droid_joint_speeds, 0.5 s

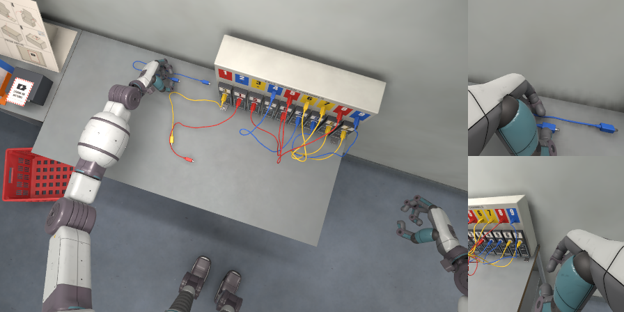R joints 39 71 -35 97 99 -49 19, 652 -403 262, -9 59 -80, 100 5 -7, 13, tips 24 35 133, 26 82 135, 9 55 93. L joints 35 39 -18 59 60 -34 29, 821 512 15, 32 -50 -80, -84 -54 0, 13, tips 24 -35 134, 26 -82 136, 9 -54 93. Torso joints 566. Base. Camera 463 57 1286, 14 7 -99, 43 -90 -1

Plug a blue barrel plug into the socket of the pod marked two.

[0.00, -0.01, 0.00, -0.01, 0.00, 0.00, 0.00, 0.89, 0.000, 0.000, 0.000, 0.000, 0.000, 0.000, 0.000, 0.000, 0.000, 0.02, -0.05, -0.01, -0.09, 0.00, 0.04, -0.04, 0.89, 0.000, 0.000, 0.000, 0.000, 0.000, 0.000, 0.000, 0.000, 0.000, 0.000, 0.000, 0.000, 0.000]
